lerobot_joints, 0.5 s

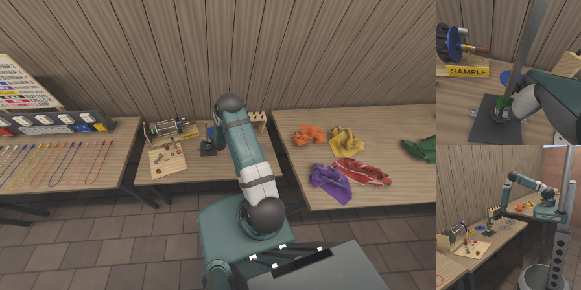R joints -2 61 109 -34 40, 621 57 76, 21 40 -89, 88 -48 -1, 16, tips 16 25 124, 15 67 125, 7 45 63. Torso joints 704. Camera 10 154 926, 56 -15 -82, -26 -96 0
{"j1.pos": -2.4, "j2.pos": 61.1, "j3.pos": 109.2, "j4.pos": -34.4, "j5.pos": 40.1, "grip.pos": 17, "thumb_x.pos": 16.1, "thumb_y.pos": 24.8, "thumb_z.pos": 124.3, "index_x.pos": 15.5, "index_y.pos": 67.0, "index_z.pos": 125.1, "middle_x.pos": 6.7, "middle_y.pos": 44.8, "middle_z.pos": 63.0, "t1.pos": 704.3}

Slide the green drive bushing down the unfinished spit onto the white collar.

{"j1.pos": -2.4, "j2.pos": 62.2, "j3.pos": 108.5, "j4.pos": -35.0, "j5.pos": 40.1, "grip.pos": 23, "thumb_x.pos": 16.3, "thumb_y.pos": 19.8, "thumb_z.pos": 124.6, "index_x.pos": 15.3, "index_y.pos": 71.4, "index_z.pos": 125.3, "middle_x.pos": 6.7, "middle_y.pos": 44.8, "middle_z.pos": 62.9, "t1.pos": 704.4}
